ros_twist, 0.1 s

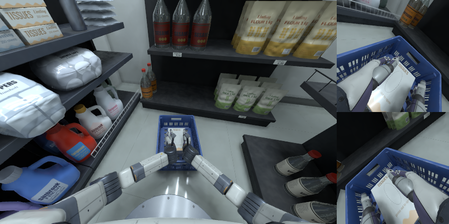R 585 -74 149, 58 64 -51, 58 -76 -30, 30, tips 69 87 87, 32 128 112, 6 138 116, -21 129 111, -46 109 97. L 585 -62 147, 57 -64 -51, -59 -75 29, 30, tips 68 -88 86, 32 -128 110, 6 -138 116, -21 -129 111, -45 -108 97. Base. Head 0 45. Camera 131 0 874, 71 0 -71, 0 -100 0

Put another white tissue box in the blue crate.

right_twist: {linear: {x: 0.000, y: -0.040, z: 0.000}, angular: {x: 0.00, y: 0.00, z: 0.00}}
right_gripper: {position: 0.030}
right_thumb: {thumb_x: 0.000, thumb_y: 0.000, thumb_z: 0.000}
right_index: {index_x: 0.000, index_y: 0.000, index_z: 0.000}
right_middle: {middle_x: 0.000, middle_y: 0.000, middle_z: 0.000}
right_ring: {ring_x: -0.009, ring_y: 0.015, ring_z: -0.008}
right_little: {little_x: 0.000, little_y: 0.000, little_z: 0.000}
left_twist: {linear: {x: 0.000, y: 0.040, z: 0.000}, angular: {x: 0.00, y: 0.00, z: 0.00}}
left_gripper: {position: 0.030}
left_thumb: {thumb_x: 0.000, thumb_y: 0.000, thumb_z: 0.000}
left_index: {index_x: 0.000, index_y: 0.000, index_z: 0.000}
left_middle: {middle_x: 0.000, middle_y: 0.000, middle_z: 0.000}
left_ring: {ring_x: 0.000, ring_y: 0.000, ring_z: 0.000}
left_little: {little_x: 0.000, little_y: 0.000, little_z: 0.000}
cmd_vel: {linear: {x: 0.000, y: 0.000}, angular: {z: 0.00}}
head: {pan: 0.00, tilt: 0.00}
